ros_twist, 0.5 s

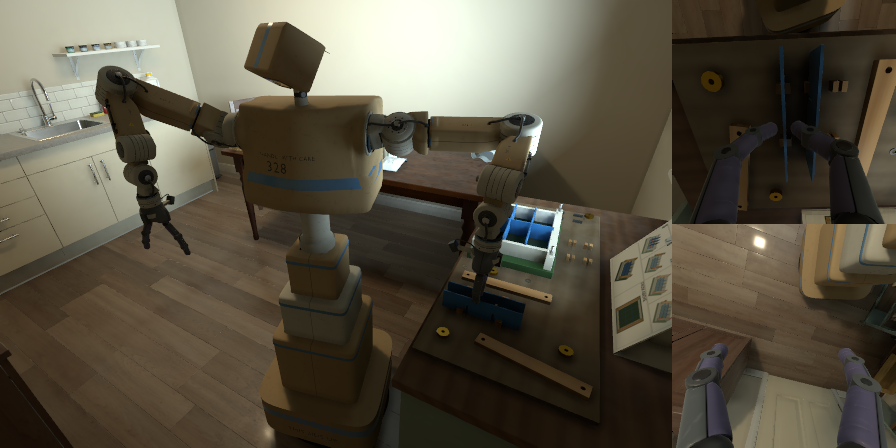R 295 -367 148, 0 0 -100, 0 100 0, 126, tips 0 -74 146, 0 74 147. L 226 523 86, 0 0 -100, -97 25 0, 15, tips 0 16 146, 0 -15 146. Base. Camera 995 422 713, -82 -29 -49, -30 95 -6

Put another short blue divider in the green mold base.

right_twist: {linear: {x: 0.000, y: 0.000, z: 0.000}, angular: {x: 0.00, y: 0.00, z: 0.00}}
right_gripper: {position: 0.126}
right_thumb: {thumb_x: 0.000, thumb_y: 0.000, thumb_z: 0.000}
right_index: {index_x: 0.000, index_y: 0.000, index_z: 0.000}
left_twist: {linear: {x: 0.000, y: 0.002, z: -0.037}, angular: {x: 0.00, y: 0.00, z: 0.00}}
left_gripper: {position: 0.016}
left_thumb: {thumb_x: 0.000, thumb_y: 0.000, thumb_z: 0.000}
left_index: {index_x: 0.000, index_y: 0.000, index_z: 0.000}
cmd_vel: {linear: {x: 0.000, y: 0.000}, angular: {z: 0.000}}
